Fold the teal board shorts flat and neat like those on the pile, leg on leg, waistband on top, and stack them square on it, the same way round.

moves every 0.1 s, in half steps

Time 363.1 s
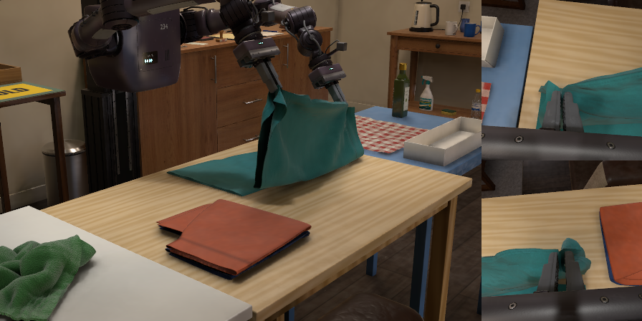C518 R518581635544581461434500425009e416536681 L571609708544581461434500425004e518547807

hold
R488504510499502498500e492498497 L492500506499500498500
R479508518497502497500 L486500512496502495500
R471510522497500497500 L485500516495502494500e507498520
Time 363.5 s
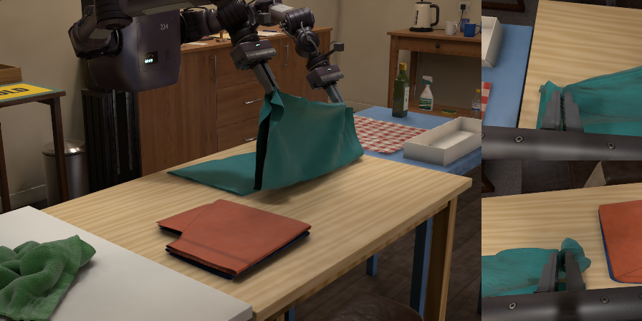C518 R515583637545580460434500425009e412536679 L570610710546579459434500425004e519547809

R470512526496500495500 L485502516495500494500
R470516526496500495500 L482504516495500494500
R470520526496500495500 L480508517495500494500
R468524530496500495500 L480508517492500494500
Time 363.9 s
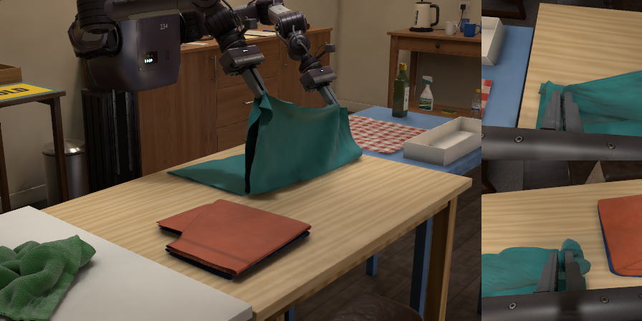C518 R509587642548576457434500425009e402538674 L566611713550575456434500425004e521547816

R465526533495500494500 L480510520492500494500
R463528531495500494500 L480510520494500492500
R462530532495500494500 L477512519494500492500
R462534532495500494500e468512490 L479514518494500492500
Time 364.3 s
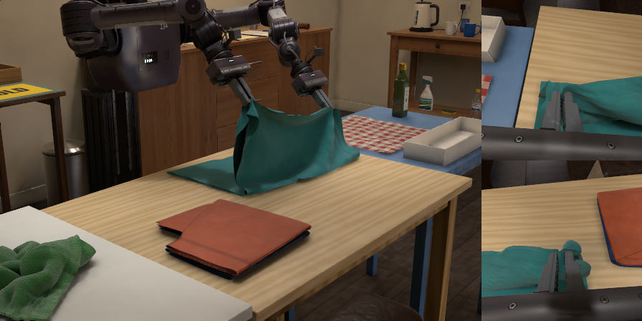C518 R501594649552572454434500425009e393542670 L562614717554570453434500425004e522549823

R463536534496500495500 L480518520494500492500
R462536535496500495500 L478520521494500492500
R459538535496500495500 L478522521494500492500
R459542535496500495500 L478522521494500492500e501510520
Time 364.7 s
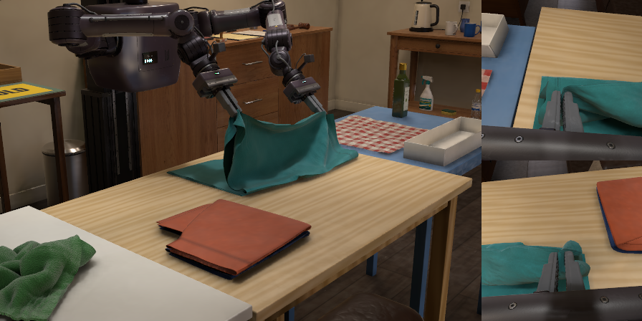C518 R493602656554569452434500425009e385545668 L557619721558564449434501425004e523552829

R460542534496500495500 L479524518492500494500e501510517
R460544534496500495500 L479524518492500494500
R460544534497500497500 L480524520495500494500
R462544535 L480526520496500495500
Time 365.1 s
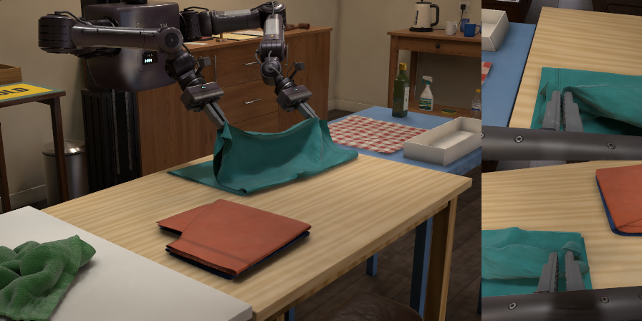C518 R484612664556566450434500425009e378550667 L553625725560559447434500425004e523555833

R463544534499500498500 L480524517496500495500
R463544531e490512498 L482526518496500495500
R463542531499500498500 L483524517496500495500
R465540530 L483524517496500495500
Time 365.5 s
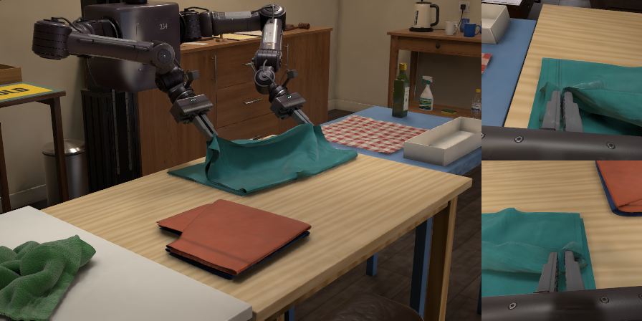C518 R476622670557565450434500425009e375554667 L549630728562556445434500425004e524558836

R467540529 L482524516496500495500
R468538527 L483522514e502506499
R468536527 L483520514497500497500e499502498
R471532525 L485518513e499504498
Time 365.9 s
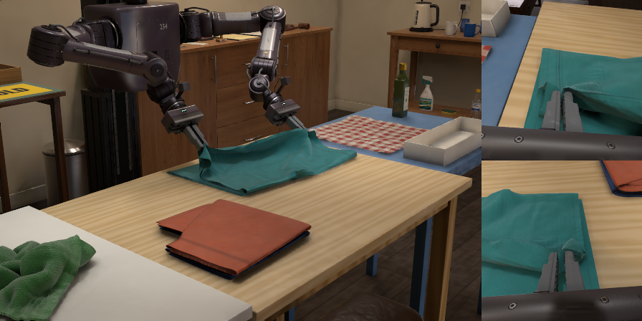C518 R470630675557565450434500425009e372558667 L546635731564553444434501425004e524559837

R473532523 L486518514e498506501
R474530522 L488514513e498504501
R477526519 L488514513
R479522518 L488514510
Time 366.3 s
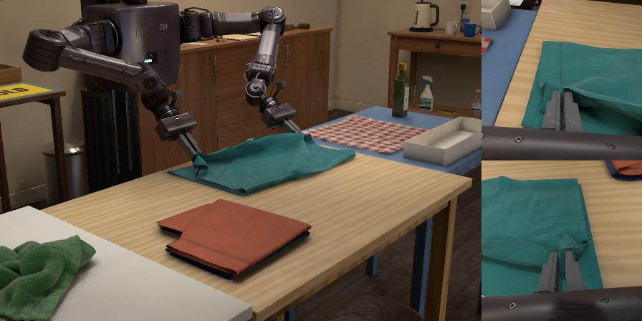C518 R465637680557565450434500425009e369561667 L543639733564553444434500425004e523560838

R482520516 L489510509e500514506
R489512509499500498500 L492506506
hold
hold
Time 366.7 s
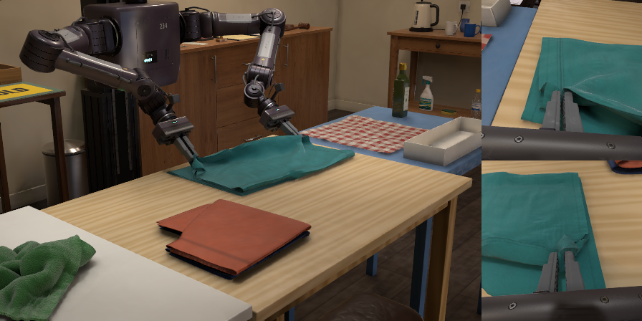C518 R463640682557564449434500425009e367561667 L542641734564553444434501425004e523562839

R498498501
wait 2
R495500504 L498500504
R492504506 L497502505
R491508508 L495502507498500501500
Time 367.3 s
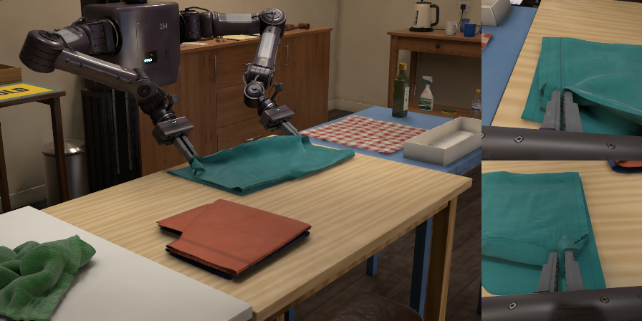C518 R462640682557565449434500425009e367561667 L542641734564553444434500425004e523562839

R490508506 L495504507
R490506506e492508499 L495504507
R490506506e491512502 L495504507e501510507
R490506506498500501500e493512501 L495502507e498514510
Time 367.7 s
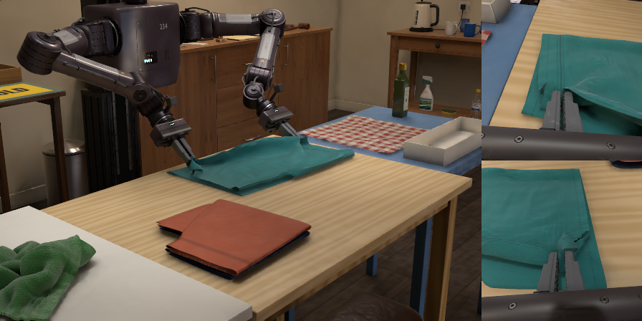C518 R461642684557565449434500425009e365563668 L541642735563553444433500425004e523563840

R491506508e497508500 L497500505e501514507
Re500506503 L498500504500500500500
hold
hold
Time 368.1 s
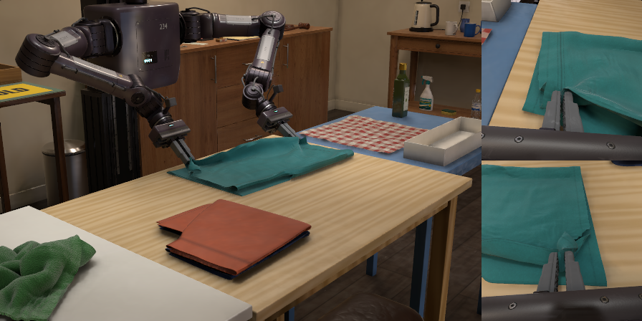C518 R460643685557565449434500425009e365564668 L540643736563553444433500425004e523564841

hold
R493500498499500498536 L501496504500498500540
R489502499e486498502 L502496509500498500540
R486500499 L500498513500500500540
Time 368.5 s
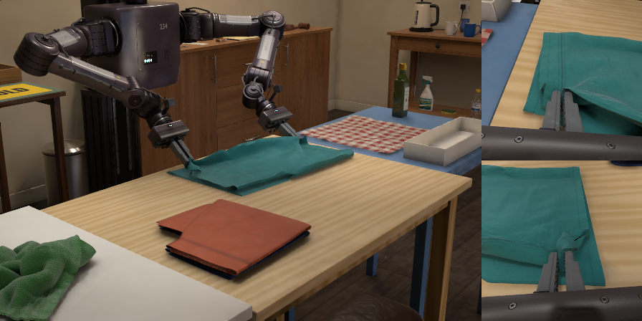C518 R459643684557564449434500425009e363563668 L540642736563553444434500425004e523564842

R486500499 L502498514499500498540
R487500500501500502500 L498498513500500500531
R485500505505500503500 L492500512
R485500516508498506500 L486498514503500503500
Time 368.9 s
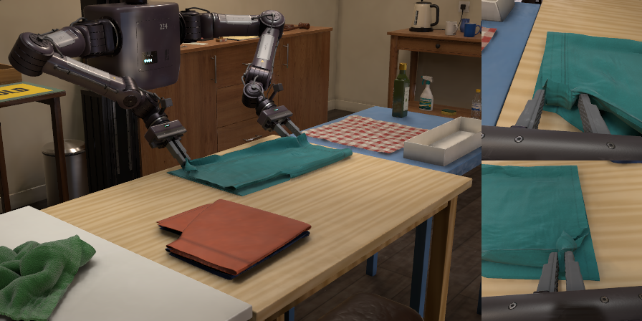C518 R457643684557565450434500425009e359564669 L540642739563553444434500425045e523564844

R478494521510500512500 L482492518505500506500
R474486519513502515500e530510493 L477486519508500509500
R475482516516502518500e535502491 L477484522509500511500
R476472515518500521500 L476472521513500515500
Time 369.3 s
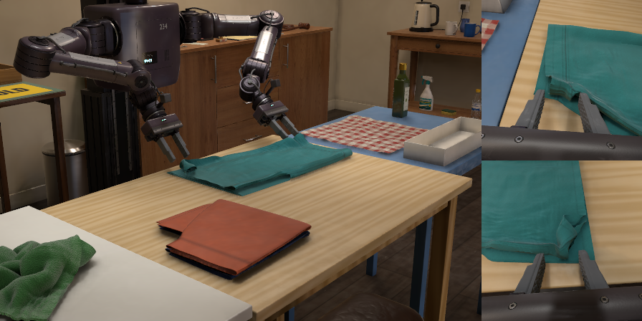C518 R453641688551574456434501425045e363565668 L536640743560559446434500425045e522564849

R480460514518500524500 L477458519516500518500
R485452510519502526500 L483450517520500520500
R491448505521502524500e526448499 L489448512520500520500
R497462503514502517500 L495460507513498512500
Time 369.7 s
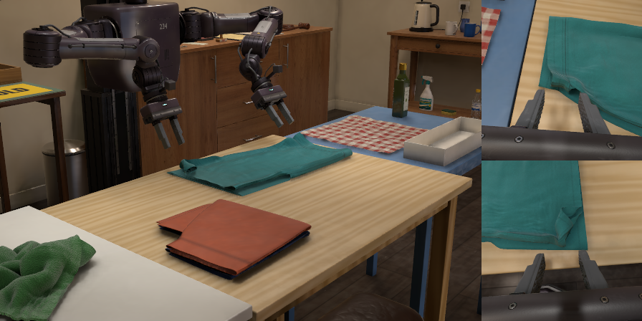C518 R449631691535589470434500425045e368557667 L532630747550574455433500426045e522559847

R498482504506500508500 L497482503505498506500
hold
R500498500
hold
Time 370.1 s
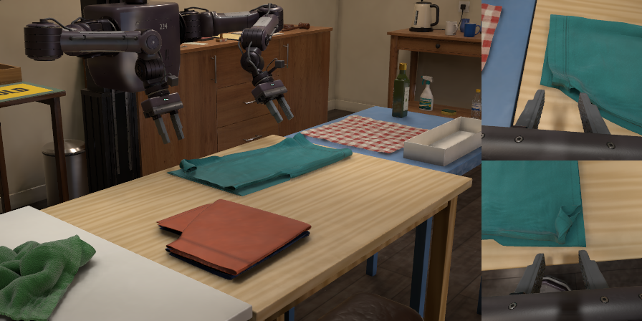C518 R449629691532591472434500425045e369555667 L532628747548577457434500425045e522558846

R498500501500500500462 L500498500500500500462
R504498499 L497496490501502502500
R510496494e511488501 L489492475503504503500
R514496488501500502500e511486501 L486490465503504503500
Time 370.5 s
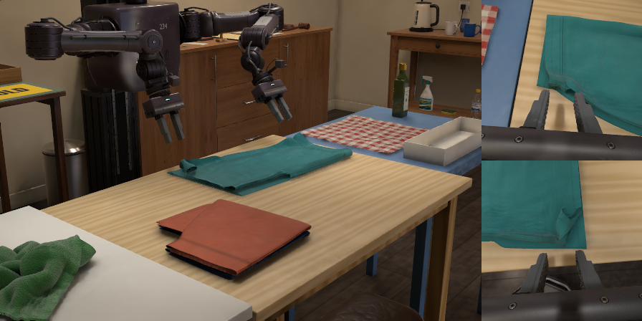C518 R450629690532591472434500425029e370554667 L531627744546578458433500426026e523557843

R512496487e513486502 L483490459502506506500
R515496487503500503500e510488499 L481492456504506507500
R517496486e514488501 L478492453504506507500
R518498484503500503500e517486501 L479492447504508507500e499488440
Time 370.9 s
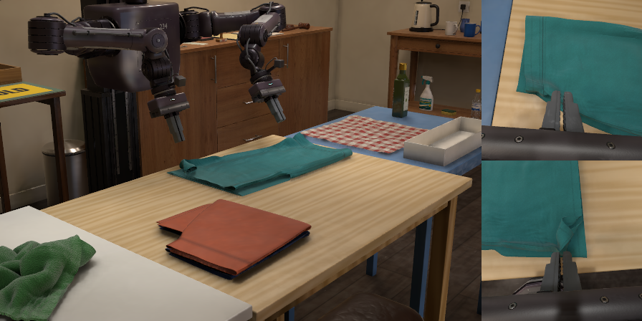C518 R454628687530592474434500425003e372551667 L527626734541581458430498429004e524555832

R520498483503500503500e520488502 L478492443504508507500
R520498483e516492500 L476492441505508509500
R523498483503500503500 L474494438505508509500
R523498483503500503500 L472496437505510509500
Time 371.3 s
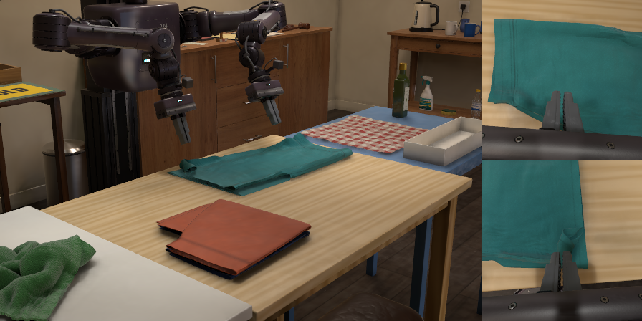C518 R458628682527593475434500425003e376549668 L522624720533585459426496433004e522553818

R521498482503500503500 L471498435505510509500
R521498482503500503500 L470500431503512510500
R524502482503500503500 L467504428502512509500
R524508482503500503500 L466506426501512507500e474504433
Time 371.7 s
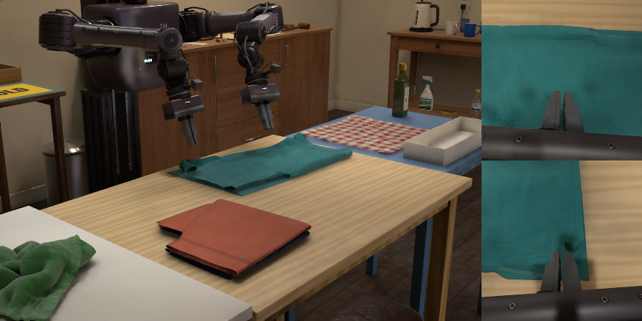C518 R464629678525594478434500425003e380549667 L516625705523589459421493440004e519554804

R524512479503500503500 L465508425499514508500e471504435
R524518482503500503500 L466510426499514508500e467508434
R523522483503500503500 L467514431501512507500
R518522487503500503500 L470516434501512507500
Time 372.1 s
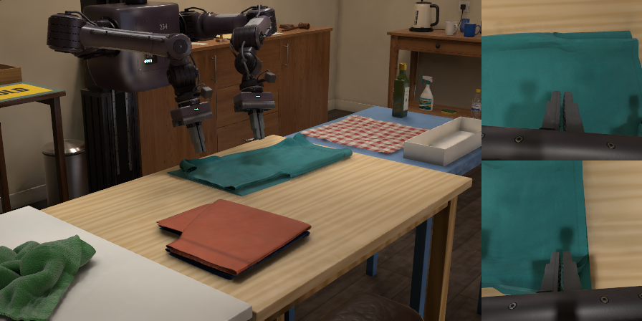C518 R468632674523595480434500425003e385550667 L509627690514590458416489447004e511555789

R513522491503500503500 L471518441501512507500
R509522495 L474518451499512508500
R506522498501500502500 L479518457499510508500
R504522502501500502500 L483522465500508506500
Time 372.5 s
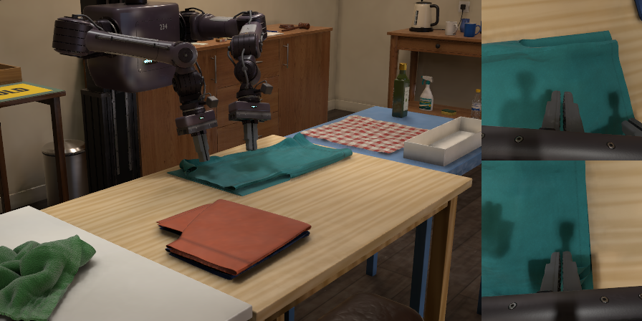C518 R471638671520596482434500425003e388552667 L503632676504591459412483455004e503559778

R504522502 L485528470500506503500
R501522502 L489534478500506503500
R500522503501500502500 L493540482498504504500
R501518502 L494540487497504503500
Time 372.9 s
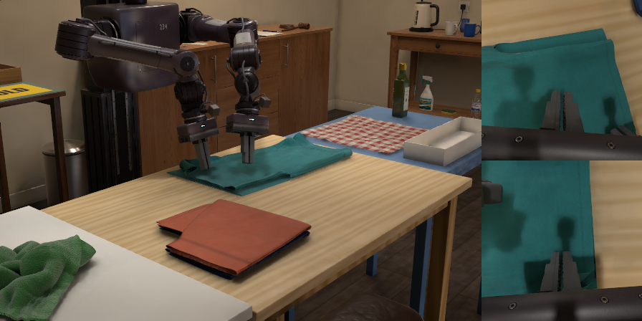C518 R472644671520596482434500425003e390554667 L501640669499591458411481459004e497564772

R501516502 L495538491
R500510503 L496522495498502501500
hold
L500498503500500500500
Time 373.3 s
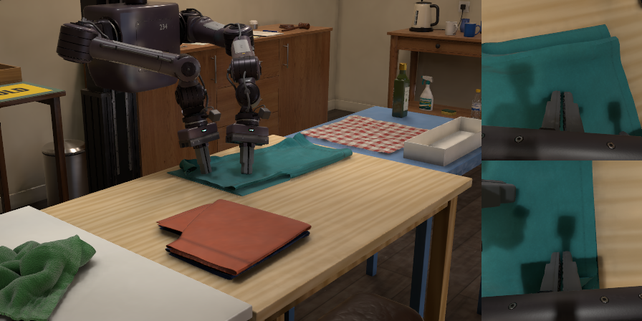C518 R472646671519597483434500425003e391555667 L500646667498591458410479461004e494568770

hold
L500498506
hold
hold
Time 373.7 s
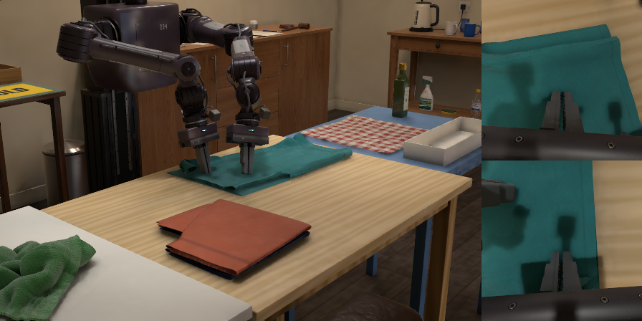C518 R472646671519597483434500425003e391555667 L500646667498591458410479461004e494568770

hold
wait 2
R500498503 L498498507
hold
hold
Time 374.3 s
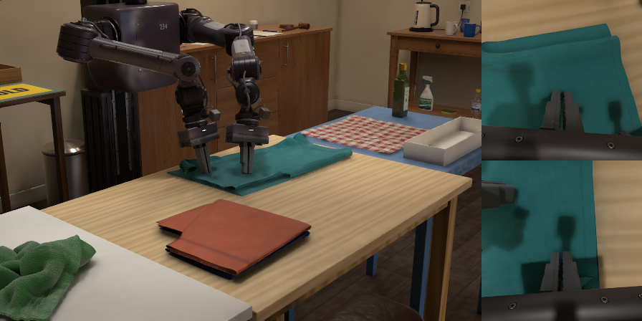C518 R472646671520597483434500425003e391555667 L500646668498591458410479461004e494567770

hold
R500498503
hold
L500500503
L500502503
L500502503
hold
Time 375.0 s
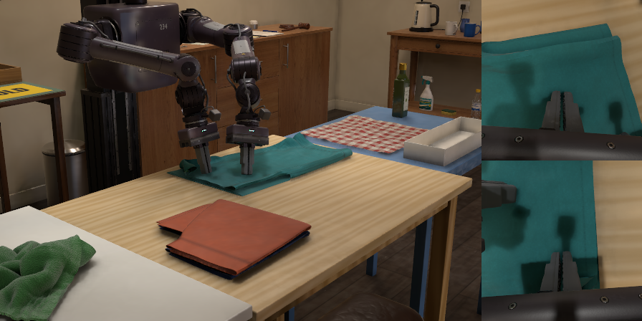C518 R472646671519597483434500425003e391555667 L500646667498591458410480461004e494568770

L498500504
L497500503
hold
L498500504500500500497
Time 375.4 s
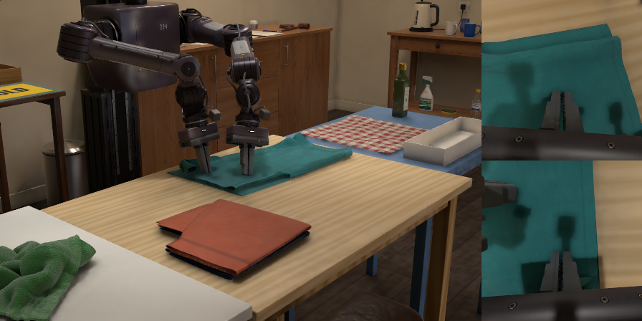C518 R472646671519597483434500425003e391555667 L500647667498591458410480461004e493568770

R500498503
hold
L498498504500500500509
hold
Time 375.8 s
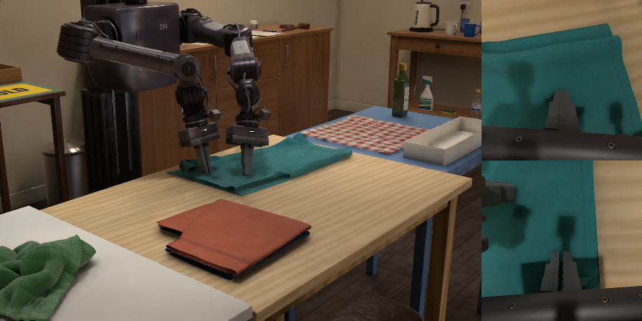C518 R472646671519597483434500425003e391555667 L500647667498591458410480461000e493568769

hold
hold
hold
hold
hold
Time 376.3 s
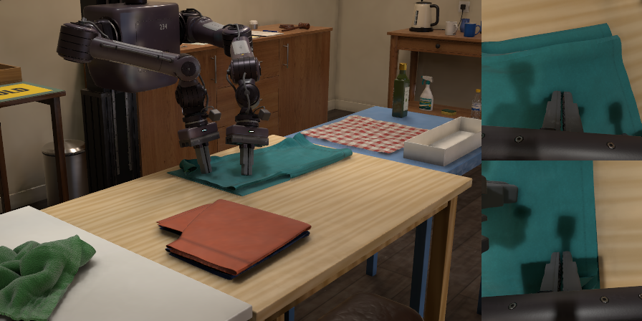C518 R472646671520597483434500425003e391555667 L500647667498591458410480461003e493568769

R493498504 L500500503
R485498507501500502500
R481498508
R479498510501500502500
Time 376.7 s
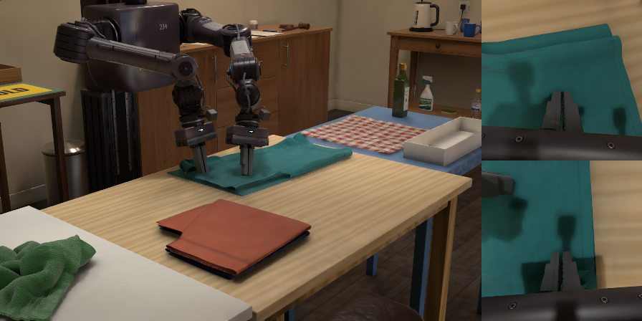C518 R469646672519597483434500425003e389556667 L500647667498591458410480461003e492568769

R476500512503500503500
R475500514503500503500 L498502504
R473498515503500503500
R473498518503500503500
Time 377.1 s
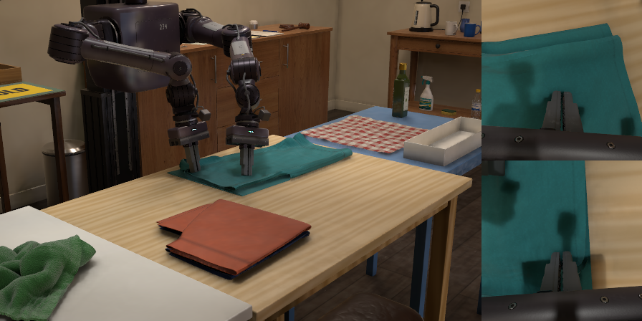C518 R464646675517598485434500425003e385556667 L500647667498591458410480461003e492568769

R473498521504500505500
R471498522502500506500
R470498523504500505500
R468500522504500505500
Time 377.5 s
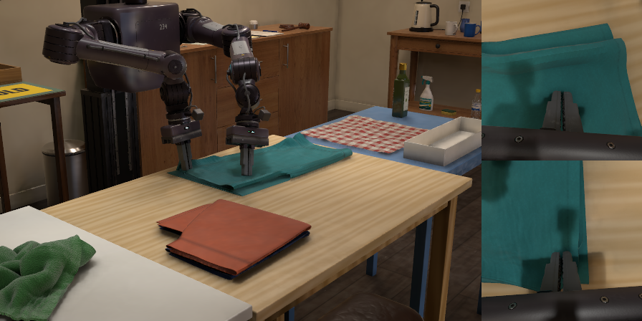C518 R457646679514598488434500425003e382556666 L500647667498591458410480461003e492568769

R466500519504500505500 L498500504
R467498517504500505500e484496500
R467498517504500505500e482494500
R469498516504500505500
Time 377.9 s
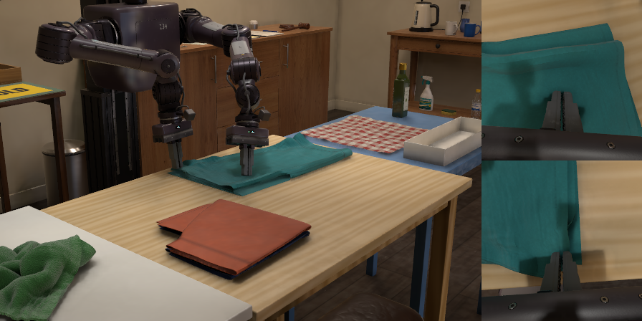C518 R451646682511599491434500425003e377556666 L500647667498591458410480461003e492568769

R468500514502500506500
R470498515503500503500
R472498513503500503500 L500502503
R473498515503500503500
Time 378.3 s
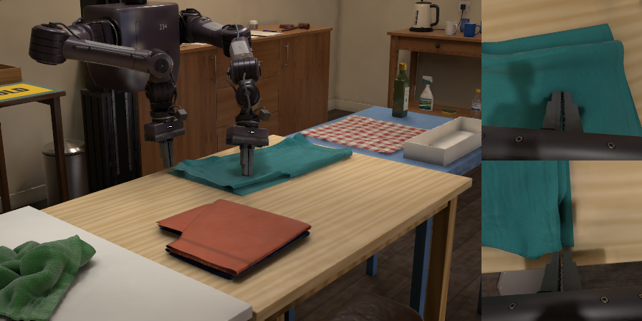C518 R444646685508599493434500425003e373556667 L500647667498591458410480461003e492568769

R476498512503500503500 L498500504
R478498511503500503500
R481498508503500503500 L500502503
R484498509
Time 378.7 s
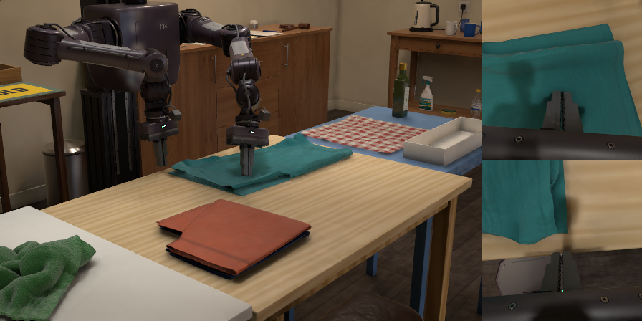C518 R439646687506600495434500425003e370557667 L500647667498591458410480461003e492568769

hold
hold
hold
R500498503
R500496503501500502540 L500498506
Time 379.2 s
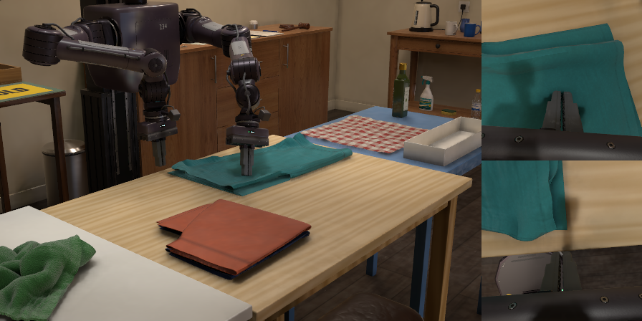C518 R439646688506600495434500425003e369557667 L500647667498591458410480461003e492568769

R501478502500496503540 L499482508500502500500
R504460502498492501540e507474502 L500462513501504502500
R505454503500490500540e507462505 L504450520501506502500
R507458505500488500540e507462505 L505448527501508502500
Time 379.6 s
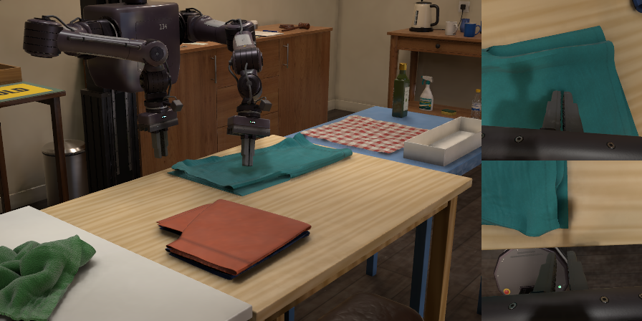C518 R440638687505600496438500421021e369552668 L500639669496591459409479464003e495564771

R515468505500484500536e513470502 L506456532500512500500
R522474507502480499500e517480501 L508466538499516498500
R534476513503476497500e523488499 L513470549499520498500
R545476519505474496500e534486500 L518470561499522498500
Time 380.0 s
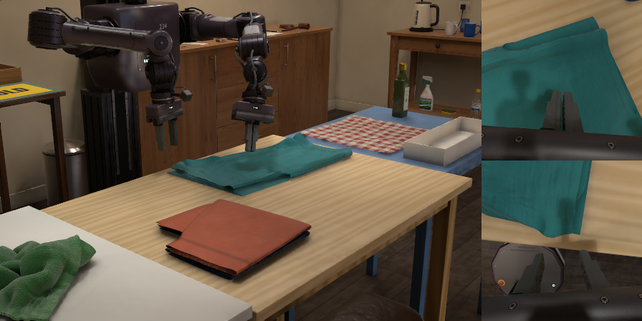C518 R446633689507600498452502412050e372547668 L503632678491591459405480476003e504560779

R555480524505472496500e545482501 L524470574499526498500
R565480526503470495500 L526472583497526497500
R571482531503470495500 L528478589496526498500
R573486533505468496500 L529480593497528500500
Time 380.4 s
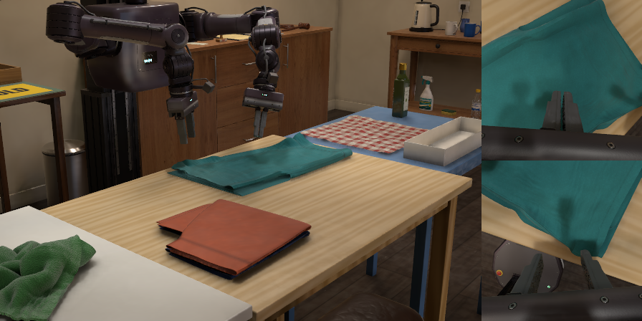C518 R460629695510599504473506404050e384544669 L509626696485590460402482496003e516556797

R571492531505468496500 L529486593499528498500e532484581
R568496531505468493500 L527490590497530497500
R567496529504466489500e553494513 L524494584496532495500
R566496528501466489500 L522498578493532495500
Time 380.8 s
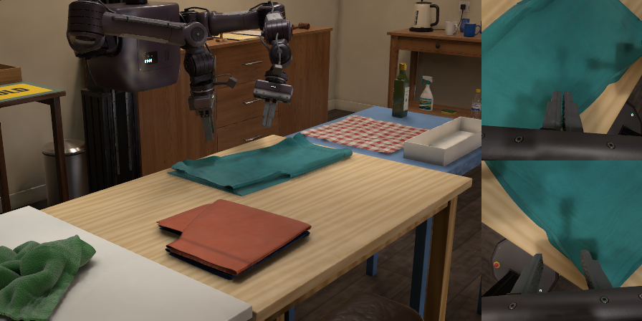C518 R476628701514599509499510400050e397542671 L515625715478590461403485519003e522554815

R563498528500468487500 L518500574490532495500
R563500528501468486500 L517502572490532495500
R563500528501468486500 L516502568492530494500
R562500526502468487500 L515502564492528494500
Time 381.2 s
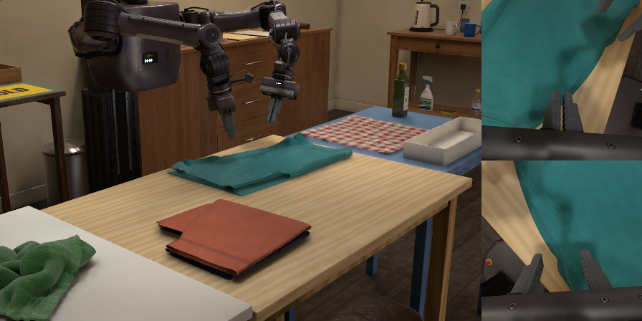C518 R490628707520597514525509404050e406542674 L519625730473588460410492542003e523554830

R559502526502470487500 L512504558493528495500
R558502524500470487500 L510508555495526497500
R555504524501472489500 L507508549495522497500
R552504524501472489500 L508508543493520495500
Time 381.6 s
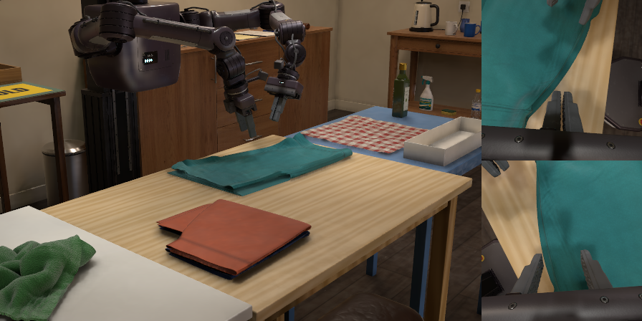C518 R502629712524595520544508411050e415544678 L522627741469587461418496557003e523554840

R549504524501474489500 L507508539496518495500
R545506522501474489500 L504508533497516497500
R542506519501476489500 L501504517
R540506519501478492500 L500500506499502498500
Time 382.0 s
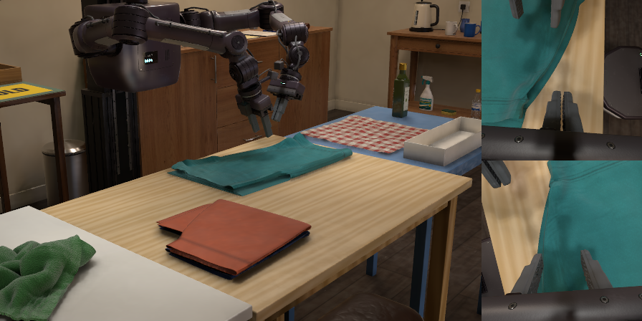C518 R514631717527593526563503423050e423546682 L523628748467586462425499566003e522555844

R537508519501480492500 Le499492493
R531508518501482492500 L497498500500500500500
R529506515501484492500
R523506512500486494500
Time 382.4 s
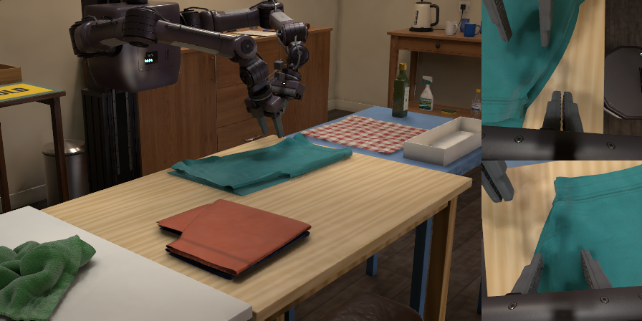C518 R521633721528591530573500432050e429548686 L523628748467586462425500566003e522554845

R511504507500492497500
R501500502
hold
hold
hold
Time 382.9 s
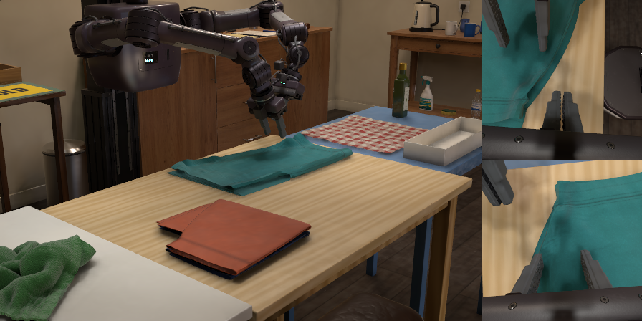C518 R523633722528591531575500434050e430549688 L523628748467586462425500566003e522554845

hold
R495498497 L496500498
L495500497
hold
hold
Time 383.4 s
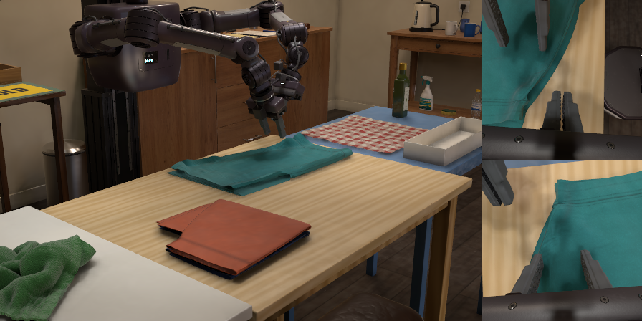C518 R522633721528591531575500434050e430549687 L523629747467586462425500566003e522554844

hold
B502500500
B509499500
L499498498 B520499500
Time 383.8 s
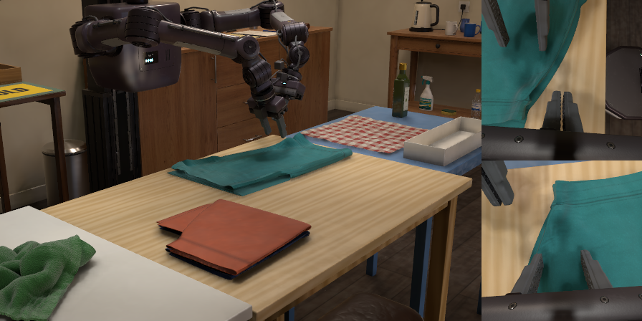C518 R524632720528591530575499434050e431549686 L524628746467586462425500566003e523554843

B530498500
B535498500
B535498500
B529498500
